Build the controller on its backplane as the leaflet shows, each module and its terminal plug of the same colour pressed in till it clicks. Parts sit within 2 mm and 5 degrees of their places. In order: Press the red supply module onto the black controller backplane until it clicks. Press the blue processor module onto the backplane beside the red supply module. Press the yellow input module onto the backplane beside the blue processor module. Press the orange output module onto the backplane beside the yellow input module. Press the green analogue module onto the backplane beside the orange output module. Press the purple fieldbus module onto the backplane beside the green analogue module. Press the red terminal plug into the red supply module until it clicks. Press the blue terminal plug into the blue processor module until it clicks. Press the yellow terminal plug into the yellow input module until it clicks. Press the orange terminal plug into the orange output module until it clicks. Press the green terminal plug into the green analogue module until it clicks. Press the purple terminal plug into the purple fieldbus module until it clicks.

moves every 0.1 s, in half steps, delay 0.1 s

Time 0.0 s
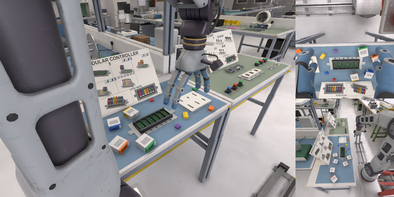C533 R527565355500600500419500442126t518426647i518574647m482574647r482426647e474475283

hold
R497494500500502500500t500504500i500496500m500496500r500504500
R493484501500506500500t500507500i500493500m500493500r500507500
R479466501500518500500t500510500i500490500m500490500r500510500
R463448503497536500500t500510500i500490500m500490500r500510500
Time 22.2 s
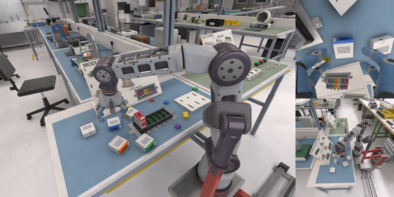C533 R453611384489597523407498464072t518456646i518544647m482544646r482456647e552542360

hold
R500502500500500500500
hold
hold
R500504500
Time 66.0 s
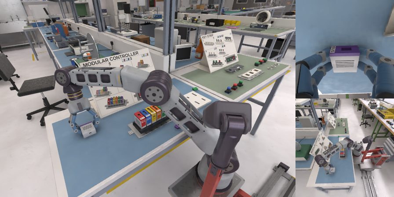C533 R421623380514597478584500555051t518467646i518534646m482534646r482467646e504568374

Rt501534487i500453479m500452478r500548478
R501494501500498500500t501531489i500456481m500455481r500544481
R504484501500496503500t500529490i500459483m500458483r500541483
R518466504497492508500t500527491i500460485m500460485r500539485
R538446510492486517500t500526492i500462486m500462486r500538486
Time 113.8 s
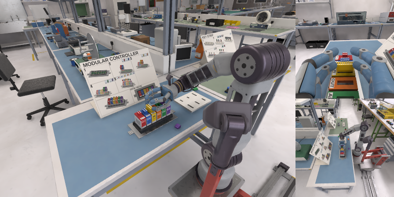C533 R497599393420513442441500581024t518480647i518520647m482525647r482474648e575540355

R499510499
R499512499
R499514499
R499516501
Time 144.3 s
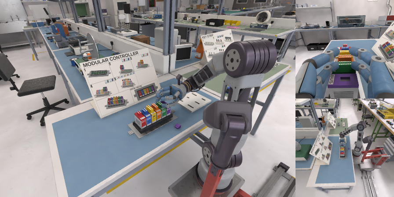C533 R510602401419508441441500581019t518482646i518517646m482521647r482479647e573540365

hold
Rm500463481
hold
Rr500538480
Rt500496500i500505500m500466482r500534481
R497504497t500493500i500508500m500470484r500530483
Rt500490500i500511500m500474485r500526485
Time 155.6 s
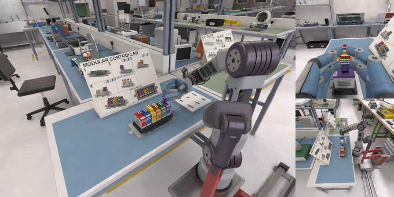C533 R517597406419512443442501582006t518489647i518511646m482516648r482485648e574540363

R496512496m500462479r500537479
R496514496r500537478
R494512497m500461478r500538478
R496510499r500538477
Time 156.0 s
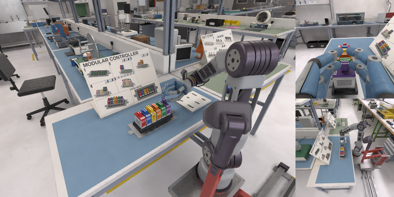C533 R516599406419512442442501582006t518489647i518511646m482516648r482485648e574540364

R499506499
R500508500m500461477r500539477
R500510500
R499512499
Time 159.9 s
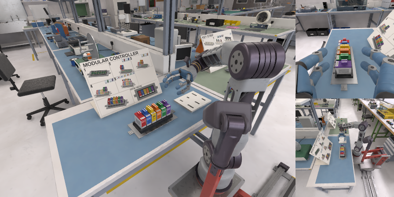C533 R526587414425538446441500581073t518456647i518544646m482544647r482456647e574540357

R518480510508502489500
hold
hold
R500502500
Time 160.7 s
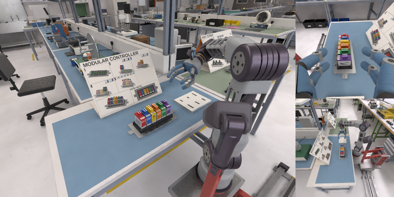C533 R529584415427546449442500582073t518456647i518544646m482544647r482456647e574540355

hold
hold
hold
hold
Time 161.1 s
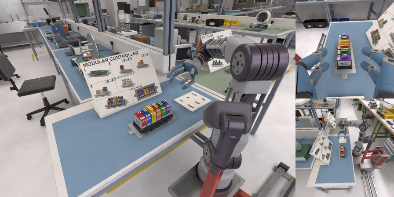C533 R529584415427546449442500582073t518456647i518544646m482544647r482456647e574540355

done
